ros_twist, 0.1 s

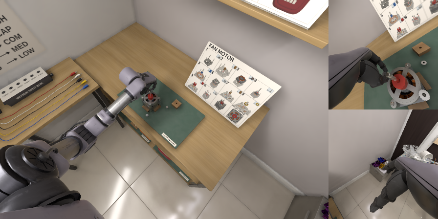R 402 -363 247, 31 13 -94, 38 -92 0, 96, tips 15 -12 123, 26 105 124, 5 106 125, -16 106 122, -40 102 103. L 520 443 102, 0 0 -100, -100 -8 0, 0, tips 15 -36 123, 21 -57 124, 5 -44 72, -11 -40 64, -27 -37 58. Base. Head 43 63. Camera 206 43 833, 33 31 -89, 68 -73 0

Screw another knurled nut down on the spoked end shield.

right_twist: {linear: {x: 0.000, y: 0.000, z: 0.000}, angular: {x: 0.00, y: 0.00, z: 0.00}}
right_gripper: {position: 0.096}
right_thumb: {thumb_x: 0.000, thumb_y: 0.000, thumb_z: 0.000}
right_index: {index_x: 0.000, index_y: 0.000, index_z: 0.000}
right_middle: {middle_x: 0.000, middle_y: 0.000, middle_z: 0.000}
right_ring: {ring_x: 0.000, ring_y: 0.000, ring_z: 0.000}
right_little: {little_x: 0.000, little_y: 0.000, little_z: 0.000}
left_twist: {linear: {x: 0.004, y: -0.002, z: -0.001}, angular: {x: 0.01, y: 0.01, z: -1.82}}
left_gripper: {position: 0.000}
left_thumb: {thumb_x: 0.003, thumb_y: -0.033, thumb_z: -0.019}
left_index: {index_x: -0.005, index_y: 0.030, index_z: -0.016}
left_middle: {middle_x: 0.000, middle_y: 0.001, middle_z: -0.010}
left_ring: {ring_x: 0.000, ring_y: 0.000, ring_z: -0.010}
left_little: {little_x: 0.000, little_y: 0.000, little_z: 0.000}
cmd_vel: {linear: {x: 0.000, y: 0.000}, angular: {z: 0.00}}
head: {pan: 0.00, tilt: 0.00}
